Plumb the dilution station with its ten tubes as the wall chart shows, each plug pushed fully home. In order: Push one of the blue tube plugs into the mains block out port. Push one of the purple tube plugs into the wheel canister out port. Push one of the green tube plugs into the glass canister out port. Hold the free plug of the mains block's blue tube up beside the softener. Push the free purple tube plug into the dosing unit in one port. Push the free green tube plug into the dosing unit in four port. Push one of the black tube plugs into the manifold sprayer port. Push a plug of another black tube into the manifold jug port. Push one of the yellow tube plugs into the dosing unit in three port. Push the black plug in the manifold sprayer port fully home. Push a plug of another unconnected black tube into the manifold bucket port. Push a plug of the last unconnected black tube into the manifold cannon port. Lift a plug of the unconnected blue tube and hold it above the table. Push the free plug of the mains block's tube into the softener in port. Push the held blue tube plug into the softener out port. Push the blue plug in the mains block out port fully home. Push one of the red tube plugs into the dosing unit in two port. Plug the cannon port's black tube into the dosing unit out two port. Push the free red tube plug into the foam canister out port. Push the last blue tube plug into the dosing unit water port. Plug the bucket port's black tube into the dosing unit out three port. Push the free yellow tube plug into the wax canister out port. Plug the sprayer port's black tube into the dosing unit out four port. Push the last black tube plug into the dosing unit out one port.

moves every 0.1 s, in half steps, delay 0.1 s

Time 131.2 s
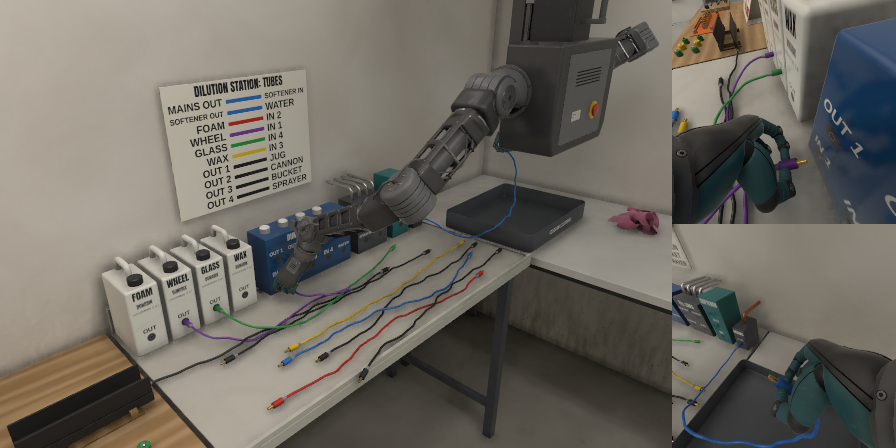C523 R658628718485589456425519564001t521536606i519559608m506546563r490544556e746529687 L460689574495588548563466569002t518467607i524445609m507454561r490457555e539596515

hold
hold
hold
hold
hold
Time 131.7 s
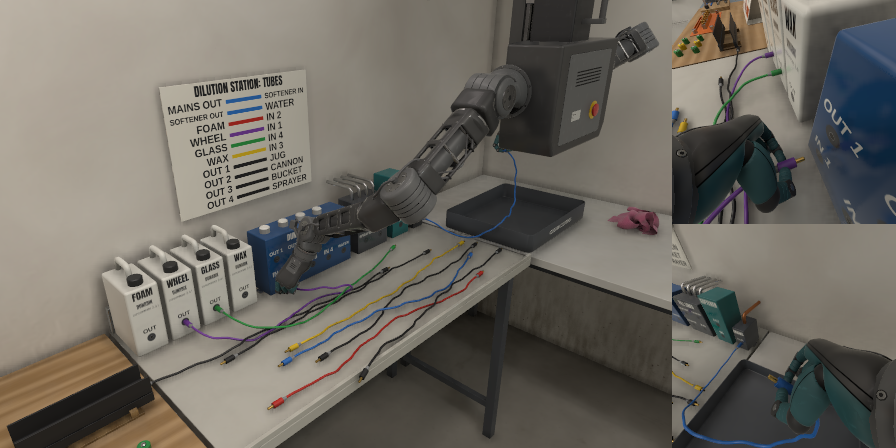C523 R658628718485589456425519564001t521536606i519559608m506546563r490544556e746529687 L460689574495588548563466569002t518467607i519444609m507454562r490457555e539596515

hold
L493502511500502502500
L488504519500504502500
L488504521
L488502515
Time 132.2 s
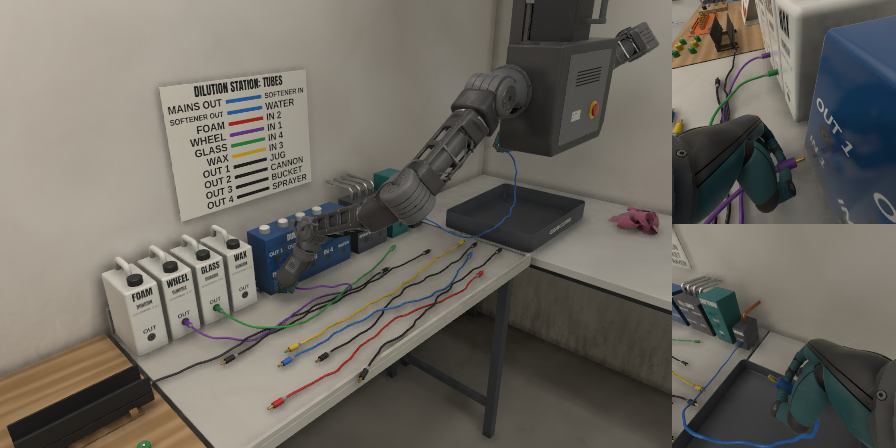C523 R658628718485589456425519564001t521536606i519559608m506546563r490544556e746529687 L459690576495588548565466568002t519467607i519444609m507454562r490457555e539598517

L489500513
L489500511
L495500507
Lt501489494i503514491m500501500r500500501
Lt502487493i504515490
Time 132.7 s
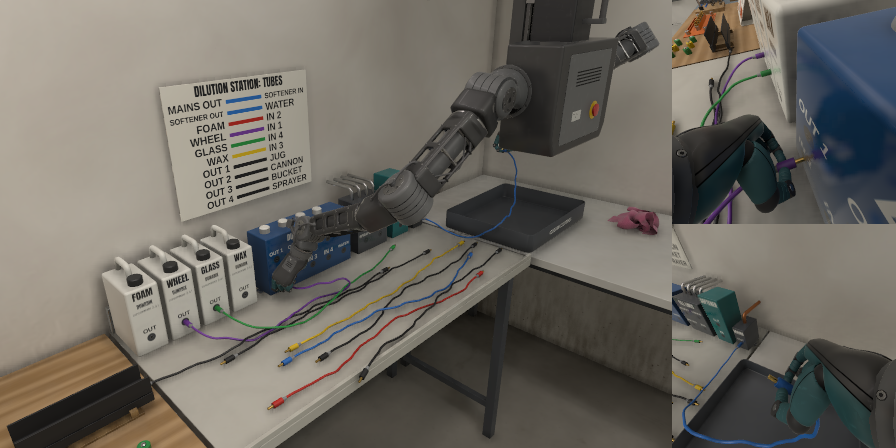C523 R658628718485589456425519564001t521536606i519559608m506546563r490544556e746529687 L456690579495588548565466568002t518467607i519444609m507454562r490457555e538599521

Lt502485491i504517488
Lt502483490i504519487
Lt503481489i505520485
Lt503480488i505521484
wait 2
L500498498
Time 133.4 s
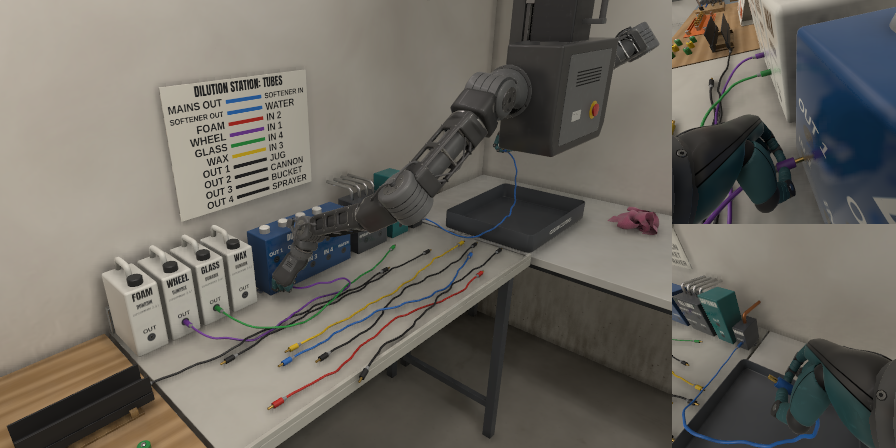C523 R658628718485589456425519564001t521536606i519559608m506546563r490544556e746529687 L457690579495588548565466568001t518466606i519444608m507455562r490457556e538599521

L503498494e499490490
Lt502482489i505520485
L500502498t501486492i504516489m500499499r500500499
L494502505t500491495i503512492
L491500509t500492496i502512493
